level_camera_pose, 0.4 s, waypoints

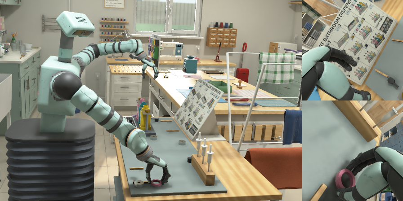R 49 599 1191, 0 100 0, 99 0 17, 34, tips 13 13 104, 20 59 105, 5 60 106. L 6 355 2026, 0 100 0, -98 0 18, 52, tips 12 -7 104, 20 -71 105, 5 -72 105. Base. Camera 631, 1 24 97, 100 -5 0
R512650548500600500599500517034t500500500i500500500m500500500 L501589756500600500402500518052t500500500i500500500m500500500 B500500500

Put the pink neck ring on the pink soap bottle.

R512643548500600500599500517019t500507500i500496500m500497499
